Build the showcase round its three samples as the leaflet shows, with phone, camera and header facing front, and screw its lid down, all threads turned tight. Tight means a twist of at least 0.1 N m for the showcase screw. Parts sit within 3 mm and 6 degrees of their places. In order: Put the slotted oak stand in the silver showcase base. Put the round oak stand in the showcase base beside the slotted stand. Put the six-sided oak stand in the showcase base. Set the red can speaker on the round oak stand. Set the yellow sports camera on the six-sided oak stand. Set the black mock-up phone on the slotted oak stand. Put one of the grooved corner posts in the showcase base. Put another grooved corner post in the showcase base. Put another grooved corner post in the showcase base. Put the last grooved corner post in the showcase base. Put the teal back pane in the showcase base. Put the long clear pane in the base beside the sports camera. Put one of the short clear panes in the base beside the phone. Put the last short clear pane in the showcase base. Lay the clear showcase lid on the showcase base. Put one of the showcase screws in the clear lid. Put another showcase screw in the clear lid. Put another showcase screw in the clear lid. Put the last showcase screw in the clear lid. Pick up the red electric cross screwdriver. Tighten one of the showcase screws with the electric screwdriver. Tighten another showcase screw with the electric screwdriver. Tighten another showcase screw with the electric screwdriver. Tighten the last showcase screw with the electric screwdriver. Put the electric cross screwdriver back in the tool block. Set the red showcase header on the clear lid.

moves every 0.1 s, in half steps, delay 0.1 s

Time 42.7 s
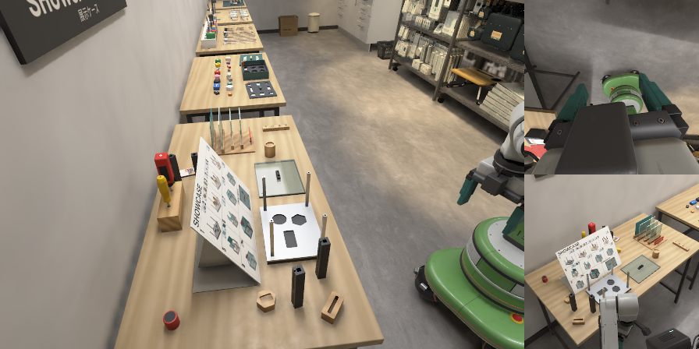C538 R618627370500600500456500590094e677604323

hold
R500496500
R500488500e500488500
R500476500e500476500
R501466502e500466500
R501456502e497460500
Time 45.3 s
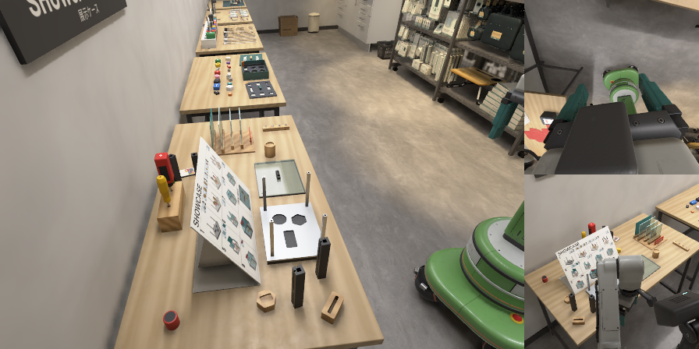C538 R618581370500600500456500590094e676560323

Re501488502
hold
hold
hold
hold
R500516493500496500468e516498498
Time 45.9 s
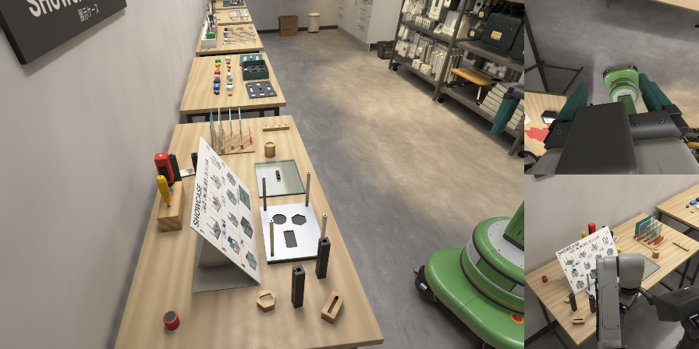C538 R618580370500600500456500590094e677557323

R499538486500494500500e530500498
R500558476500490500500e539508499
R499572468500488500500e549512499
R497582462500486500500e552512500
R497586462500484500500e547510500
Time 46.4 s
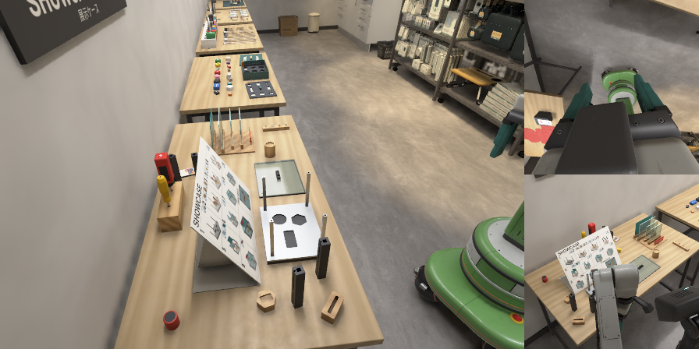C538 R618592365500600500450500587073e685558323

R497588462500484500500e538512502
R497584462498486501500e531526505
R499580464498486501500e526538508
R499572468500488500500e521540509
R500556476500490500500e513530508
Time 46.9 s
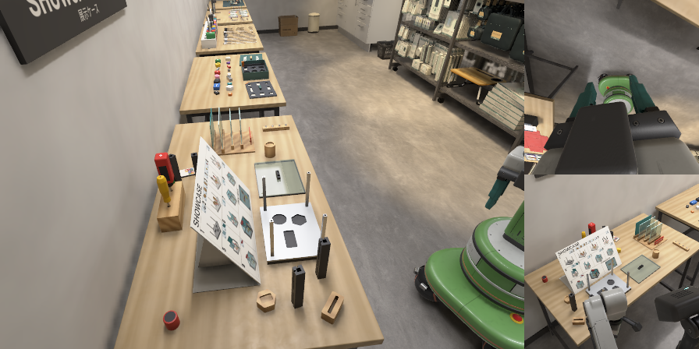C538 R617615355500600500438500579062e694564324

R498538484500494500500
R500518493500496500500
hold
R500498500
hold
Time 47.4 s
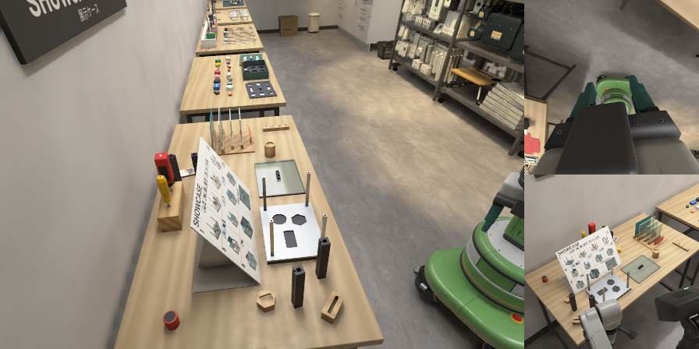C538 R617624351500600500434500575062e696569326

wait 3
R501498502
hold
R500498500
R500498500
hold
B501499500
B505496500
B510492500
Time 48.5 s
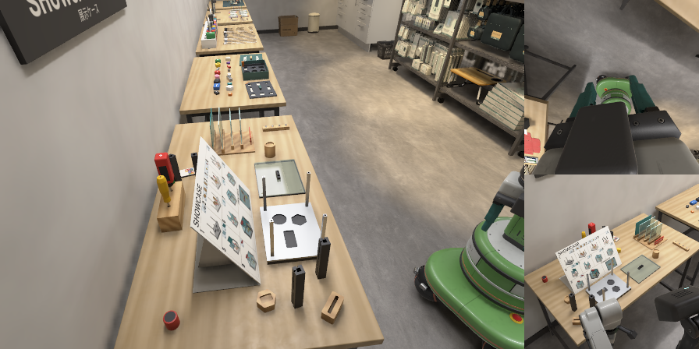C538 R617623351500600500434500575062e695569326

B515487500
B519483500
B523479500
B527475500
B531472500
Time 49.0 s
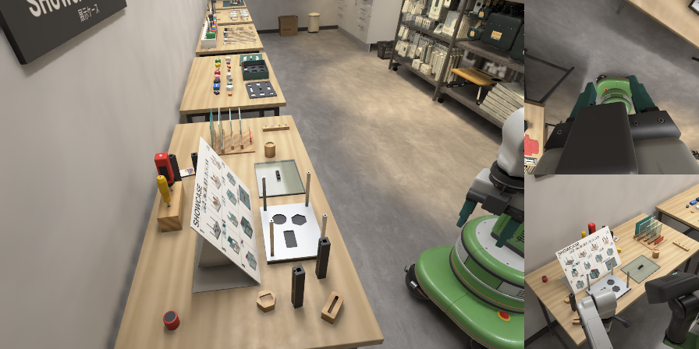C538 R604624355500600500434500575062e684569329

B534470500
B537469500
B538467500
B539466500
B539465500
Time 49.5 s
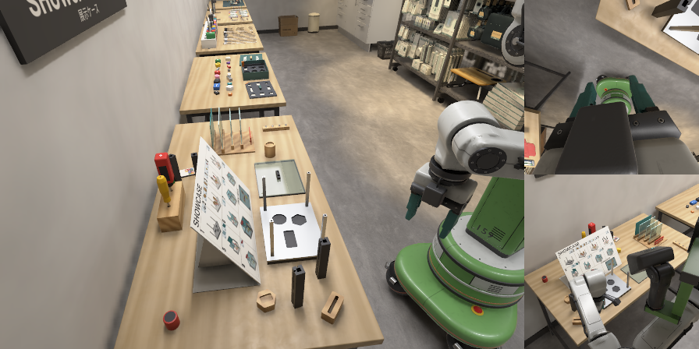C538 R579624361500600500434500575062e660569335

B538466500
B537467500
B535469500
B533471500
B530474500
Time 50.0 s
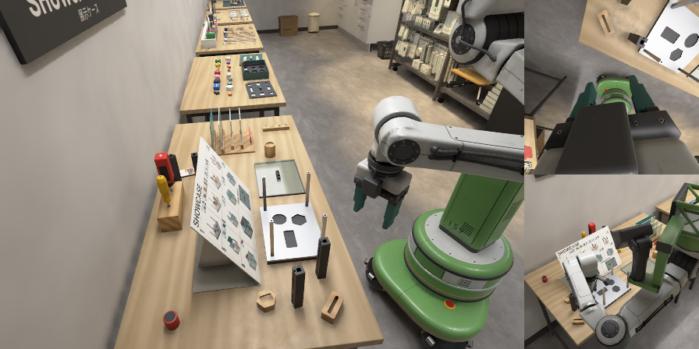C538 R552624369500600500434500575062e633569343

B526477500
B522480500
B518484500
B513489500
B508494500
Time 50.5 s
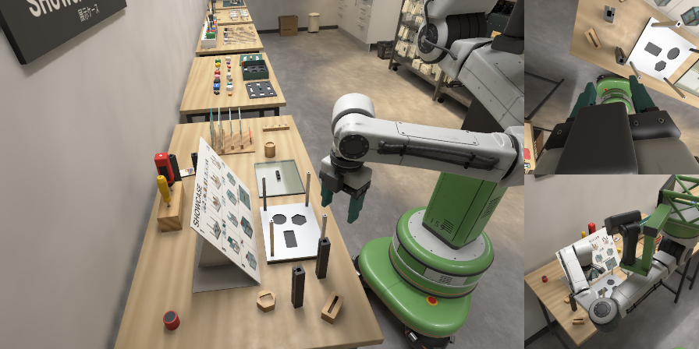C538 R536624373500600500434500575062e616569347

hold
hold
hold
hold
R500502500
R503518490500498500500
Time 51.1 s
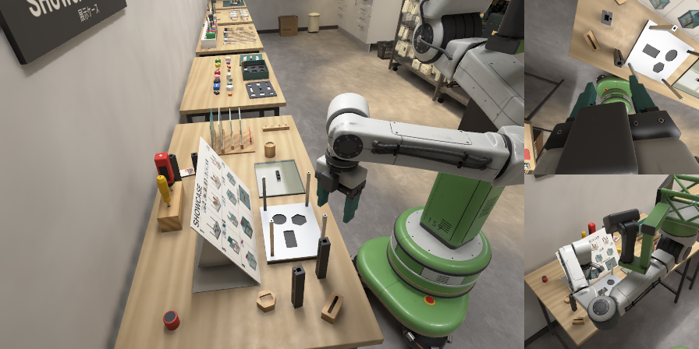C538 R535624373500600500434500575062e613569348

R504540482500494500500
R506562471500490500500
R507578463500488500500
R509586459500488500500e521536515
R508590457498488501500
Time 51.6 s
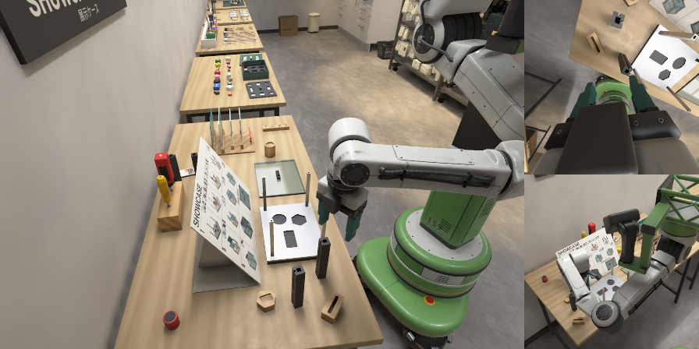C538 R536636367501600501430500571062e617576350

R508590457498488501500
R508592457500486500500
R509592461500486500500
R506592468498488501500e499538518
R503590480498488501500e493536517
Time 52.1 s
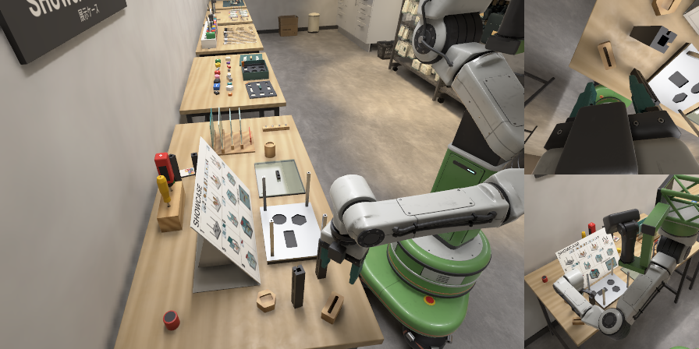C538 R538661356501600501422500562062e619587355

R497580490498490501500
R490558493500494500500
R484534492500496500500
R486514495
R493504497
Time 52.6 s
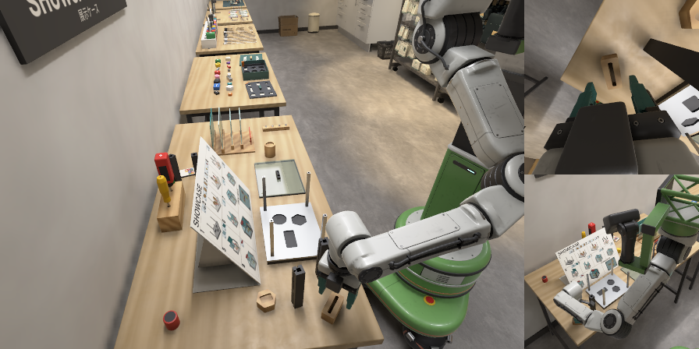C538 R537679353501600501417500556062e615595359

hold
hold
hold
R500514500498500501500
R502528499
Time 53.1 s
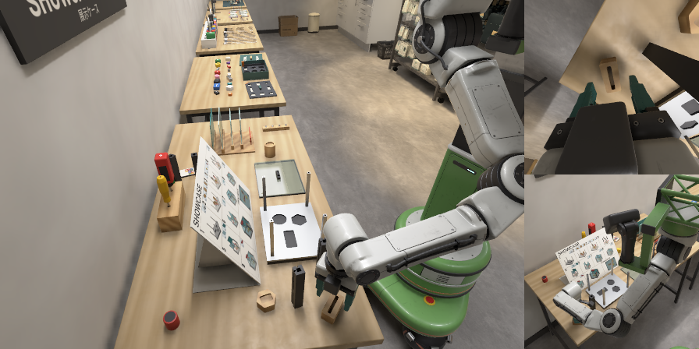C538 R536680352500600500417500556062e614595359

R501538502
R500538500
R500534500
R502526499
R500514500
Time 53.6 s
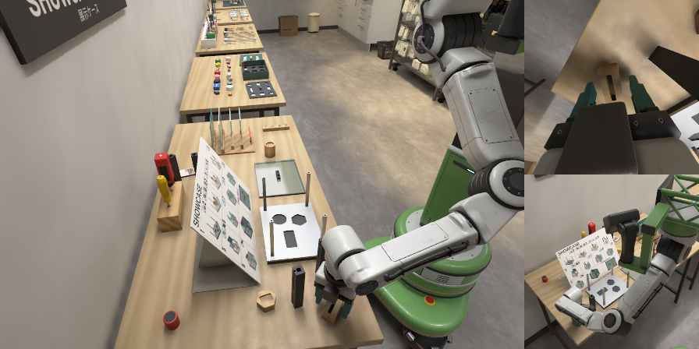C538 R536689352500600500417500556062e613600362

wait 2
R500498500500500500460
R500498500500500500460
R500500500500500500460
hold
R501500502500500500460
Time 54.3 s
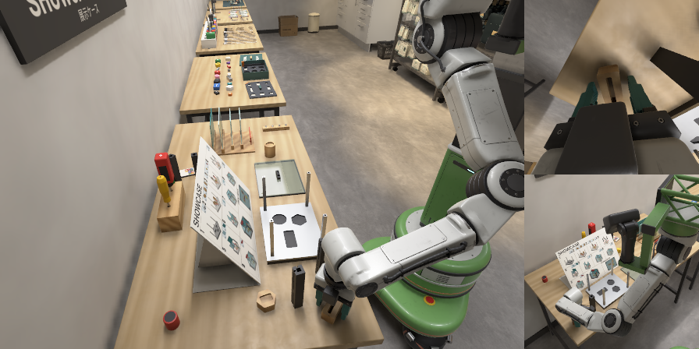C538 R536690352500600500417500556052e612601362

R501498502500500500460
R500498500500500500461
hold
R500500500
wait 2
R500474500e507484490
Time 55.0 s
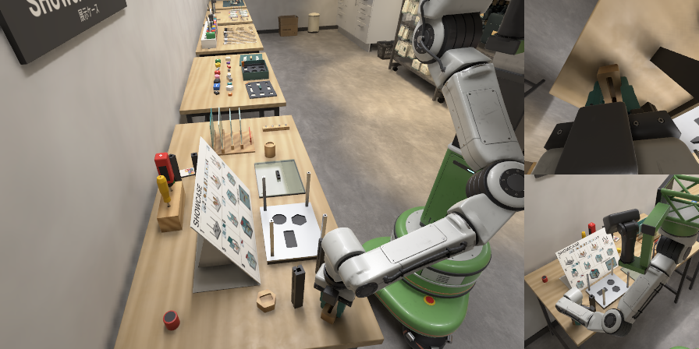C538 R536690352500600500417500556033e612601362

R500446500500496500500e513472483
R502418499500492500500e519464479
R501402502500488500500e522460479
R500392500500484500500e518456477
R500388503500484500500e514456478
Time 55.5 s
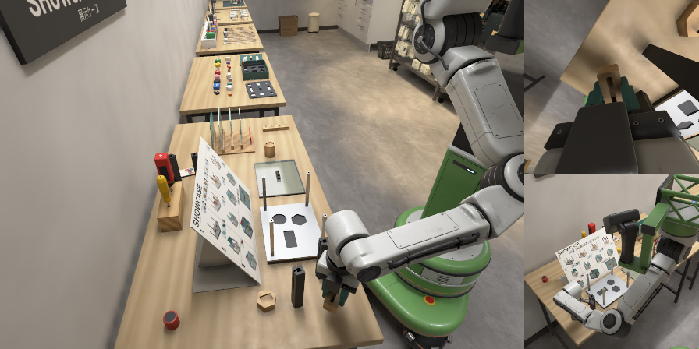C538 R536675352499600499414500551033e616594358

R493390515502482499500e508460480
R488396531502482499500e494464482
R478416555500480500500e481478487
R469440577500480500500e465494493
R462468594500480500500e450510499
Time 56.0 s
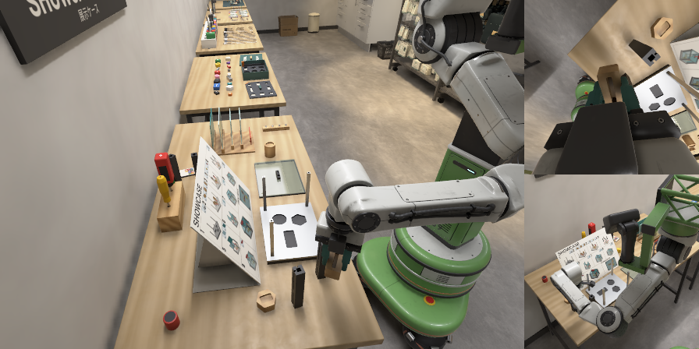C538 R534648358499600499407500536033e616584353

R458488602500482500500e439522505
R458502605500484500500e434530511
R458508602501484502500e430532516
R460516601503484500500e429534522
R460526601503482500500e427538528
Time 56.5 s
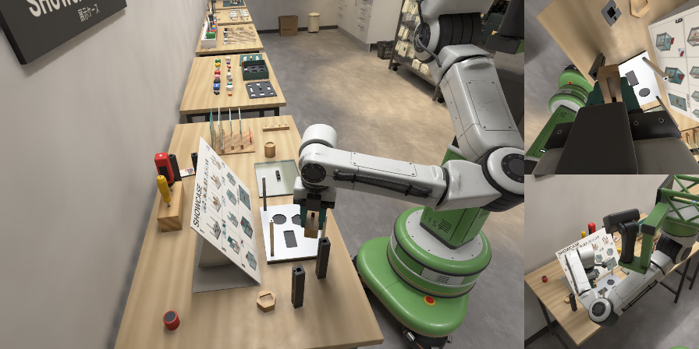C538 R523644385499600499402500520033e600589355

R463546591500480500500
R469566577500480500500
R477586556500480500500
R485598538501482502500
R492602520500484503500e504544536
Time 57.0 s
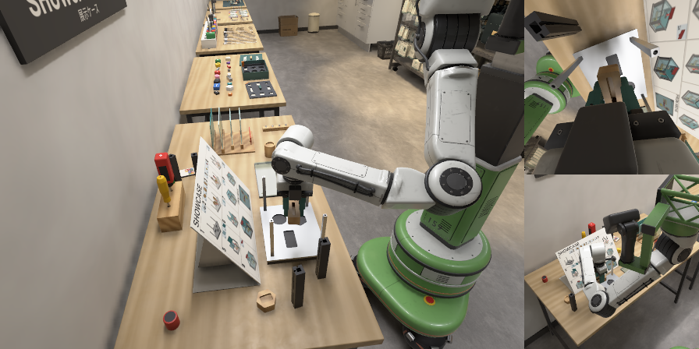C538 R514659407500600500400500503033e586602365

R497596507498486501500e507534530
R498574501500488500500e506526523
R500548500
R499524498501496502500
R500510500
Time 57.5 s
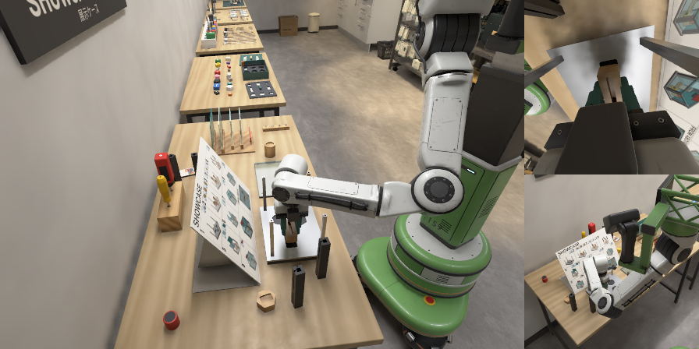C538 R513681409500600500400500491033e587611373

hold
hold
hold
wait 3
R502502499499500498500
R502508499
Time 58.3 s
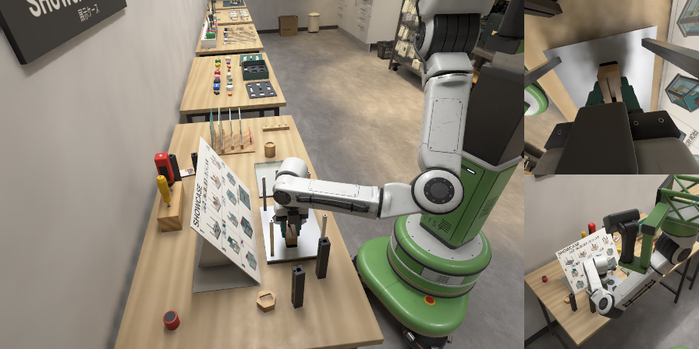C538 R513682409499600500400499490033e587612373

R502510499
R502510499
R500510500
R500510500
R500510500
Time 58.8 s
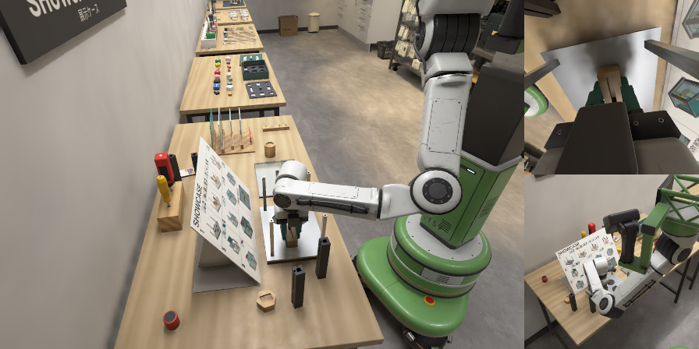C538 R513685409500600500400500490033e587612374

R500510500
R500508500
hold
R500500500
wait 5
R500500500500500500513
hold
hold
hold
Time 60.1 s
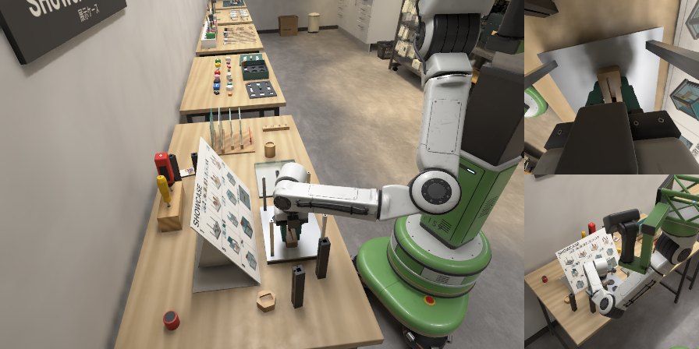C538 R513686409500600500400500490033e587613375

hold
hold
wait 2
Re496494495
Re485474479
Re470456465
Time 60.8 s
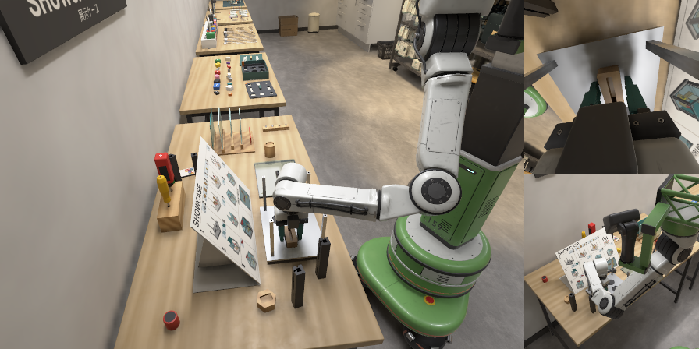C538 R513687409500600500400500490046e587613374

Re462446461
R501498502e460444465
Re459442471
Re457442475
R500500500e453442480
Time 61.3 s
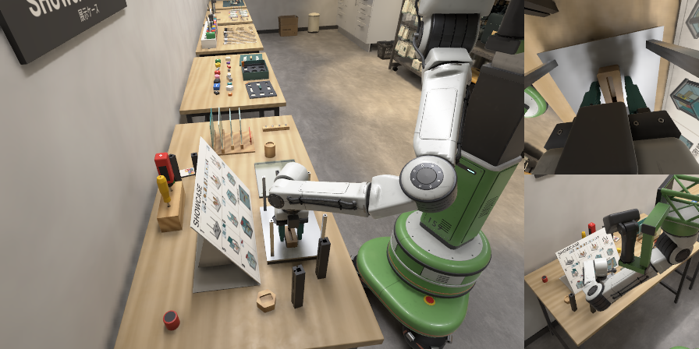C538 R513686409500600499400500490046e578599366

Re459450485
hold
hold
hold
hold
R500476500
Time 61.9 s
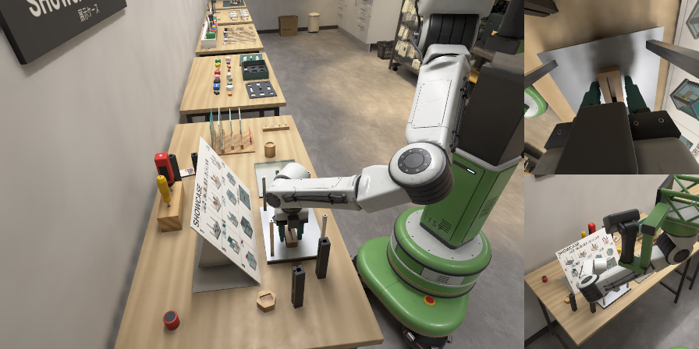C538 R513686409500600500400500490046e570590362

R500448500
R500422500500502500500e501454477
R500406500e498442474
R500394500500502500500e498438474
R501392504502504499532e499444478
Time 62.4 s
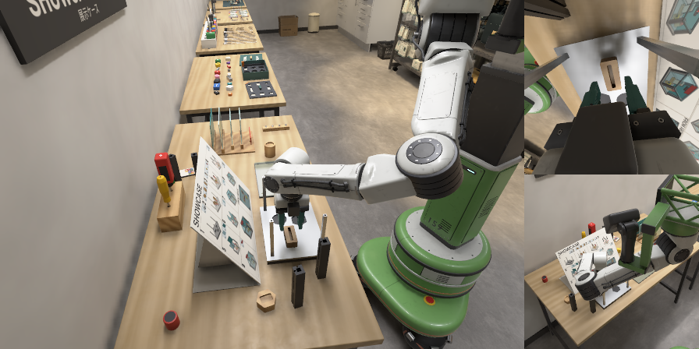C538 R513671409500600500400500491046e570581358

R499400518e488448487
R496412535500504500500e473454497
R493440565500504500500
R491468586500504500500
R490498601
